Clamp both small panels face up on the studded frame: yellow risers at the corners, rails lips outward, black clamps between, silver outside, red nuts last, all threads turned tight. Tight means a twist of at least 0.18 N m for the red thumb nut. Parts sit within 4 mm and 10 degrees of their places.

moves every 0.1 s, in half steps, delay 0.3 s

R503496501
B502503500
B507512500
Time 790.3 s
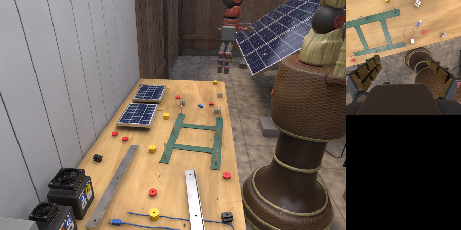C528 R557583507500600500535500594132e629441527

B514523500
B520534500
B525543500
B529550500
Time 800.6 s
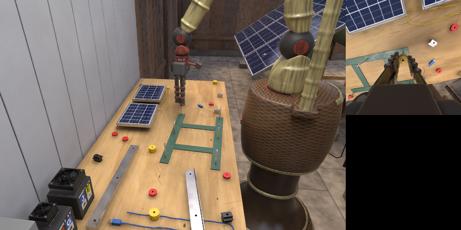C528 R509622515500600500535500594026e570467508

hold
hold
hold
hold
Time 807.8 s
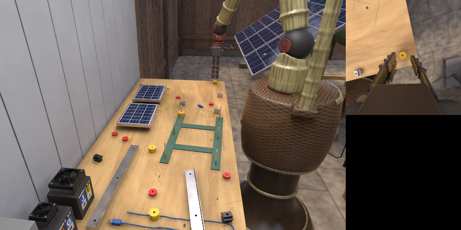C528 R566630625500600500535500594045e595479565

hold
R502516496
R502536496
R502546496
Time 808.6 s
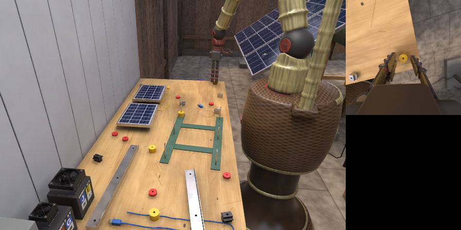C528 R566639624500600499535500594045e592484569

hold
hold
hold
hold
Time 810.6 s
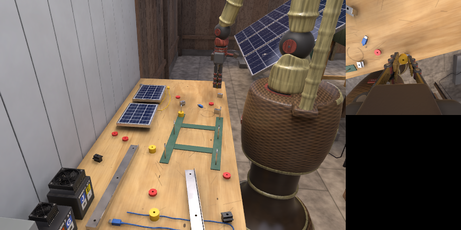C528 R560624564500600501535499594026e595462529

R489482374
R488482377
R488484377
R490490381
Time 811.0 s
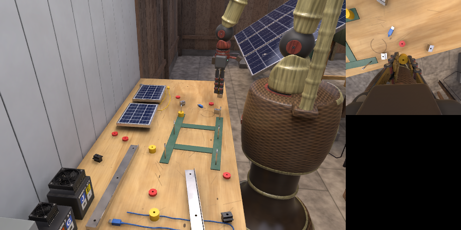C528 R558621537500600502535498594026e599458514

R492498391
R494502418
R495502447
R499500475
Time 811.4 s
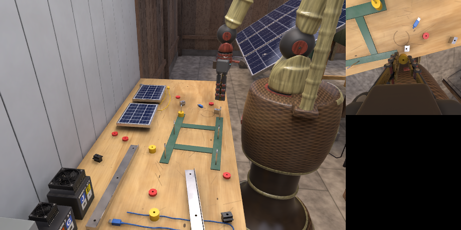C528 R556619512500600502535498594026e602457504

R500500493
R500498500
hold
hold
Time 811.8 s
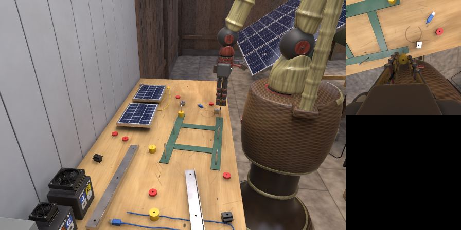C528 R555620505500600500535500594026e601457502

hold
hold
R502498503
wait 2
Re488496500
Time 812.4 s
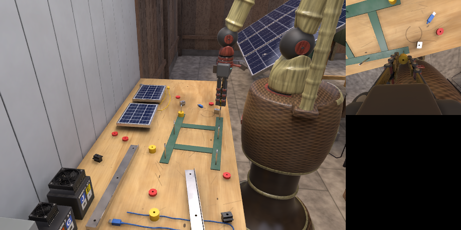C528 R555620505500600500535500594026e600457502

hold
R503500501
R503508501
R503510501
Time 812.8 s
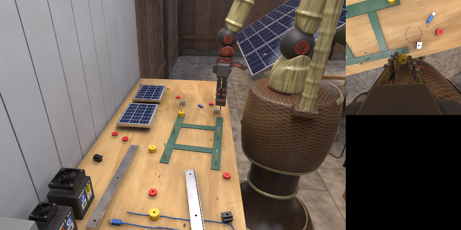C528 R555620505500600500535500594026e599456503

R501510502
R503510501
R503510501
R503506501
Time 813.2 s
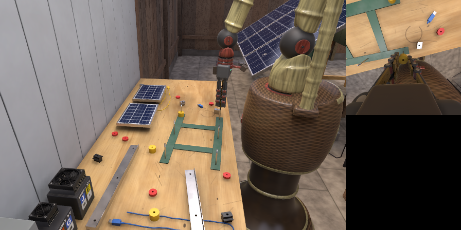C528 R555622505500600500535500594026e596458503

hold
hold
hold
R503504501
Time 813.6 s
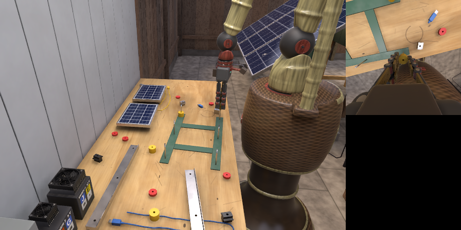C528 R555624505500600500535500594026e594459503

R503512501500498500500
R503516501
R501514502
R502508503
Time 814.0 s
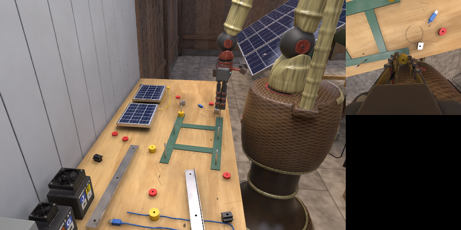C528 R555625505500600500535500594026e593459503

hold
R503496501
hold
R503500501
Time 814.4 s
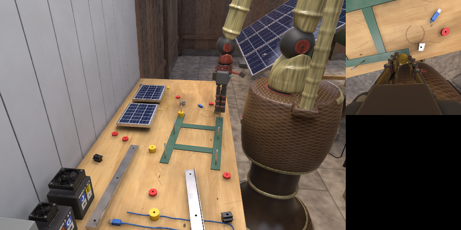C528 R555628506500600500534500594026e590461503

R503510501
R501522502
R501534502
R503540501
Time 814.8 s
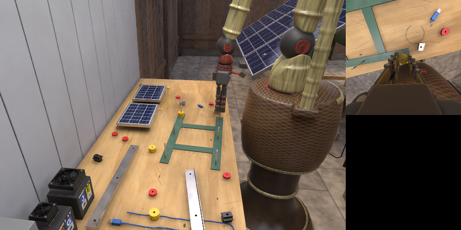C528 R555629506500600500534500594026e589462503

R503534501
R504524500501500502516
R503512501
R503504501
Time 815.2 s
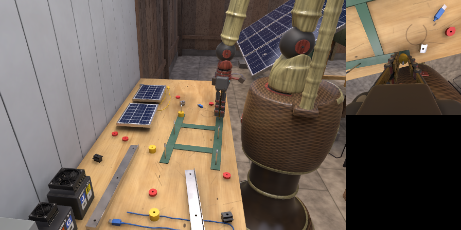C528 R555637506501600500534500594026e580467504

hold
hold
hold
hold
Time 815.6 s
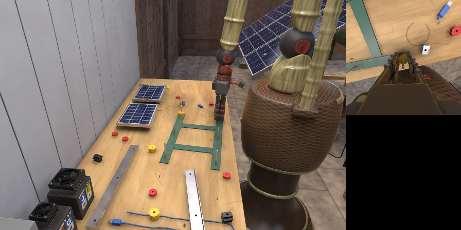C528 R555639505500600501534499594031e578469504

hold
hold
R501482502
R501460502
R502432499
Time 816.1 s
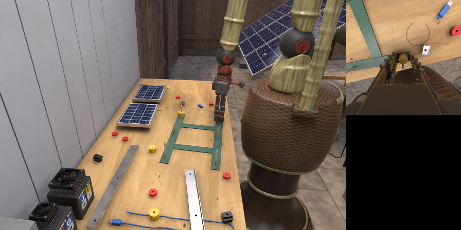C528 R555639506500600501534499594042e579469504

R500416496499500498503
R480420482499496498500
R455440463500492500500
R430466444500486500500
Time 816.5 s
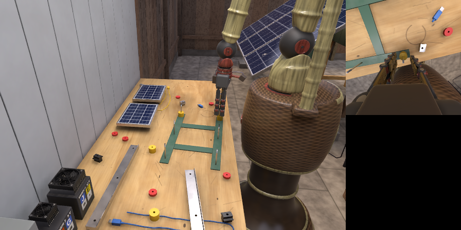C528 R555629505500600501534500594042e587463503

R414486432499482498500
R410498425497482499500
R409500424498482501500
R411498423498480501500
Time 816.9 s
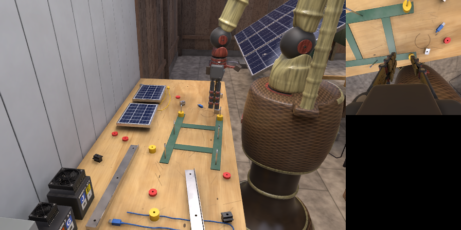C528 R544619496500600501527499596045e594457500

R412496424498480501500
R410498425498482501500
R409498424497482502500
R409500424497480502500
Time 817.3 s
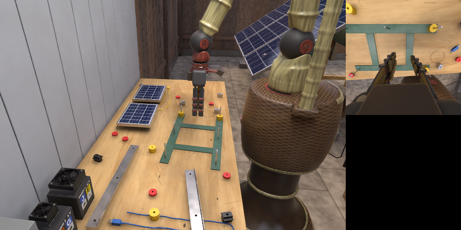C528 R522619478501600501512499599045e578463491

R409504424498480501500
R413518426498482501500
R416532428499484503500
R425538435499484503500
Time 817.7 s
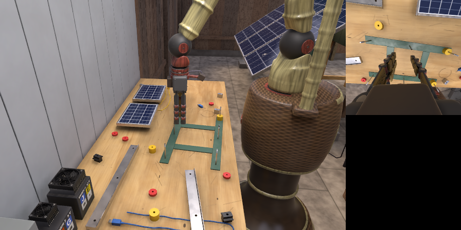C528 R502620462501600501498499600045e566470482

R432538443497486502500
R451528459497490502500
R469518474499492503500
R486506487
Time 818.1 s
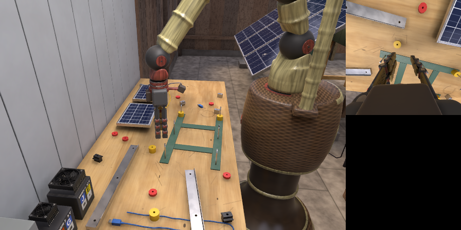C528 R485627447501600501486499599045e552482474

hold
hold
R504496502498500501500
hold
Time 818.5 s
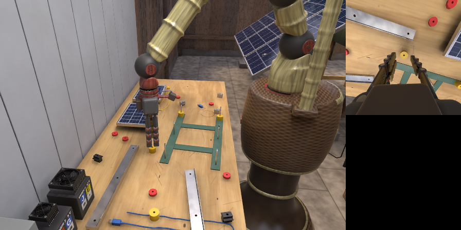C528 R480630444500600501483499598045e549486471

hold
R501516502
R501534502500502500500
R502544503
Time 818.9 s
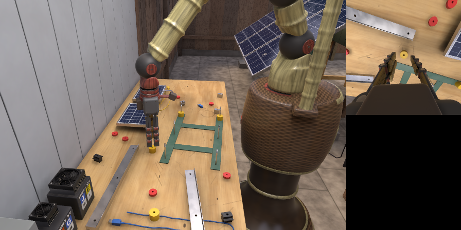C528 R480630444500600500482500598045e549486472

R499538503498500501471
R502524503
R501508502
R503498501501500502500
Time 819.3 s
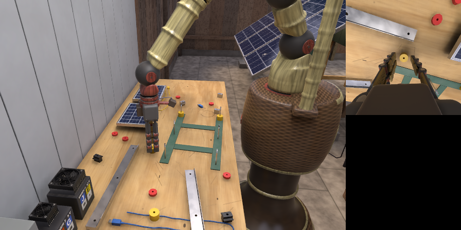C528 R480639444501600500483500599045e545492470

hold
hold
hold
hold
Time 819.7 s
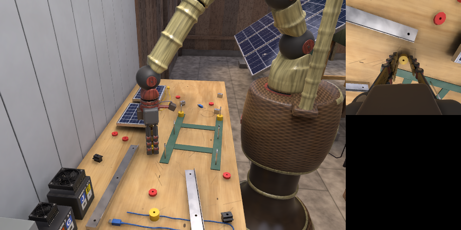C528 R480641444500600500483500599030e545492470

hold
hold
hold
hold
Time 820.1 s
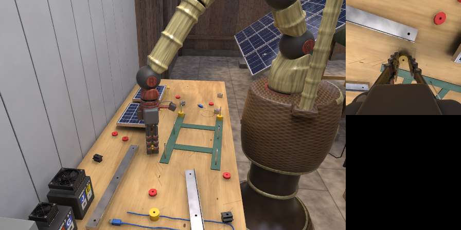C528 R480641444500600500483500599026e545492470

R504494502
hold
R503496501
hold
R503494501
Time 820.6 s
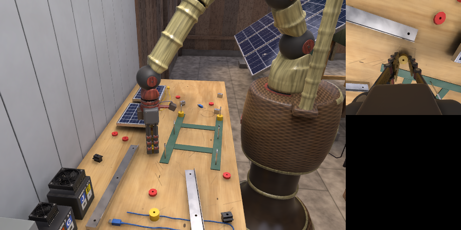C528 R480640444500600500483500599026e545492470

R503476501
R503454501
R501422502
R504406500
R512412493
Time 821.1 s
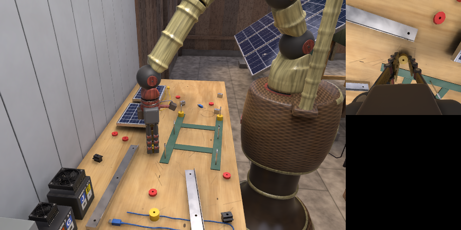C528 R480638444500600500483500599026e547489471

R524436481
R542470461
R556494449
R553504453
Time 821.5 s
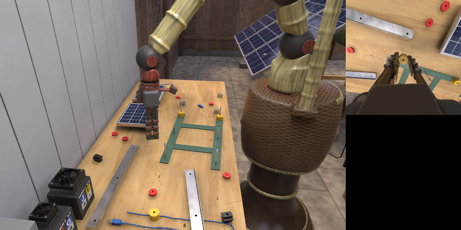C528 R481622444499600500483500599026e553481473

R541502467
R521498485
R508496498
hold
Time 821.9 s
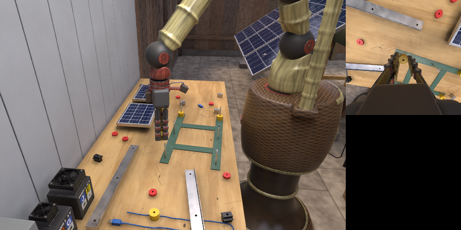C528 R492620433500600501483499599026e560478468

R503498501
hold
hold
R503502501
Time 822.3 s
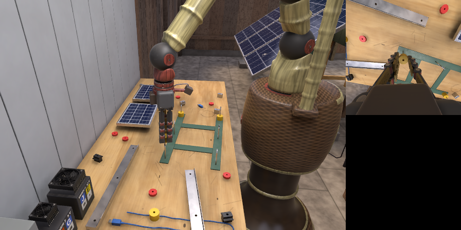C528 R493620432500600500483500599026e560477468

R503508501
R503512501
R502510499
R503508501
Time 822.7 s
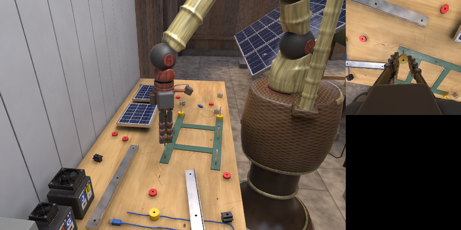C528 R493621432500600500483500599026e560478467

R503506501
R503502501
hold
hold
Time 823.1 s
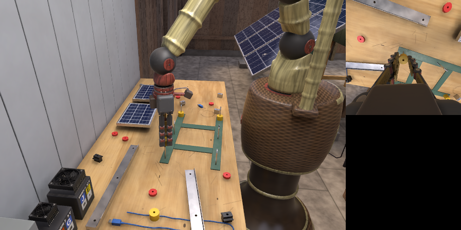C528 R493624432500600500483500599026e559480467

R501504502
R502512503
R502516503
R503512501
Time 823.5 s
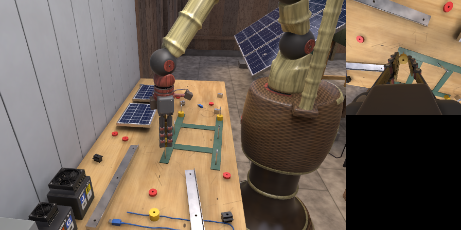C528 R493624432500600500483500599026e558480467

R503508501
R503502501
hold
hold
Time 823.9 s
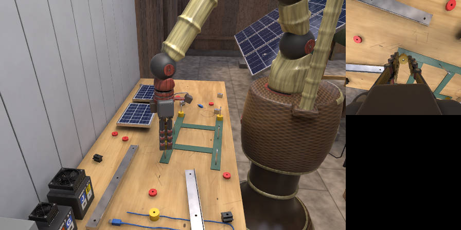C528 R493628432500600500483500599026e557482466

R503508501
R503522501
R503536501
R503540501
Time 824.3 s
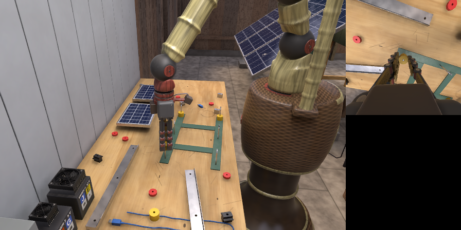C528 R493629432500600500483500599026e556482466

R504534502
R503522501498500501515
R503512501
R501504502500500500500
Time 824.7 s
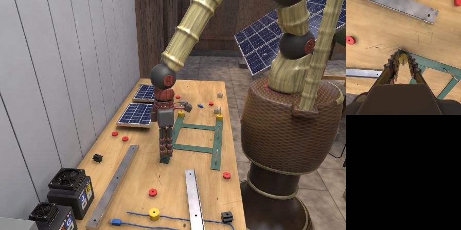C528 R493637432500600500483500599026e553487464

hold
R503496501
hold
hold
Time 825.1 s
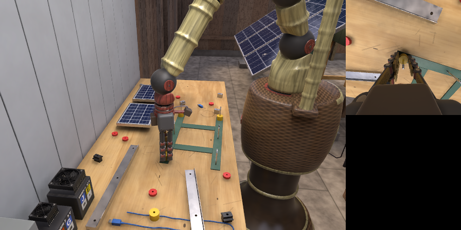C528 R493639432500600500483500599027e552489464

hold
hold
R501478502
R501454502
R502424499
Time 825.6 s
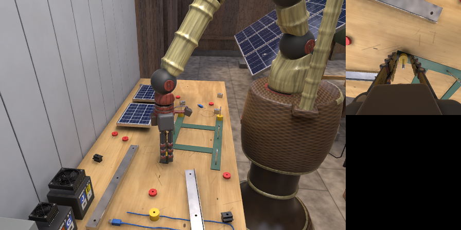C528 R493639432500600500483500599041e552489464

R505410493500498500503
R500420465500492500500
R496446433500484500500
R492482403502478499500
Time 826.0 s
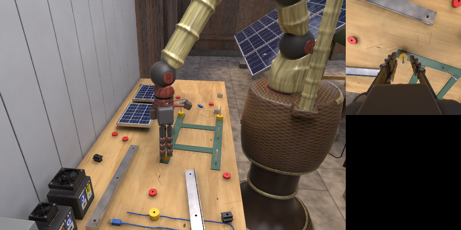C528 R493628432500600500483500599041e558481466

R491506382502474499500
R493520377500472500500
R494520379498470501500
R493522381498470501500
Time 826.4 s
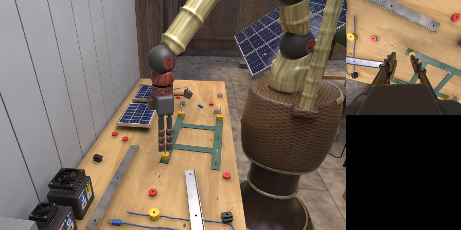C528 R491620416500600501471499596044e558484457

R492522380498472501500
R492524384498474501500
R494520395497476502500
R496514421496480500500
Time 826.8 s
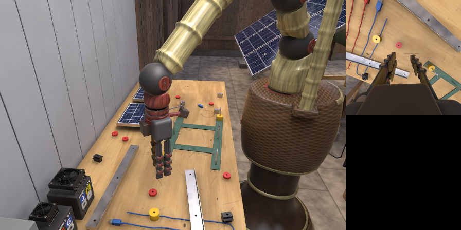C528 R489624393500600501453499588044e556493446

R499506450496486500500
R499500478498494501500
hold
R503496501
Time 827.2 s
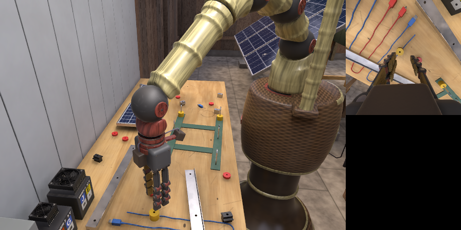C528 R488630369501600501437500578044e553508433

hold
R503500501
R501514502
R501532502
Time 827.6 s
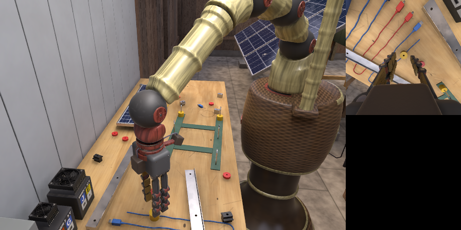C528 R488630367500600501436500577044e553509432

R501542502
R502540503498500501471
R502524503
R504506502
